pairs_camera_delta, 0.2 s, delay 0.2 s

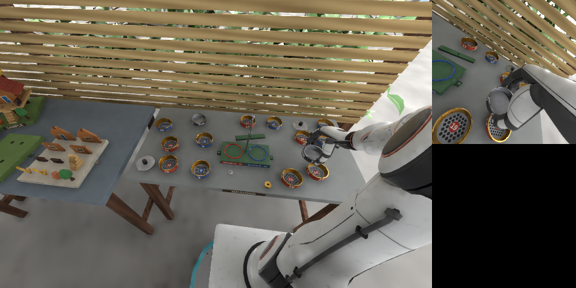R 449 39 774, -9 62 78, 13 -77 62, 83, tips 21 15 177, 34 119 178, 9 120 178, -15 61 79, -31 60 72. Base. Camera 736, 0 -63 -77

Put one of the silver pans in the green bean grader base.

position x=-94 y=-28 z=+3 rotation rx=-0.2 ry=-4.4 rz=-4.8 grip=-14 thumb thumb_x=+1 thumb_y=+29 thumb_z=-3 index index_x=-1 index_y=-14 index_z=-1 middle middle_x=+0 middle_y=-15 middle_z=-2 ring ring_x=+0 ring_y=+1 ring_z=+0 little little_x=+1 little_y=-1 little_z=+0 | base forward=+0 left=+0 turn_left=+0.0
